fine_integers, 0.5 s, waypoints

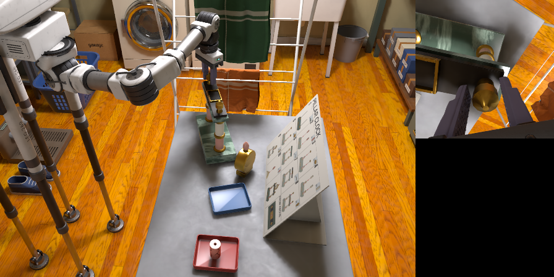R 688 248 237, 0 0 -100, -80 60 0, 37. Camera 1057 -924 1005, -23 72 -66, 96 29 -2
68844,24810,23721,-14037,28062,27,3715

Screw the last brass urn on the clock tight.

68848,24800,23737,-14017,28079,49,15
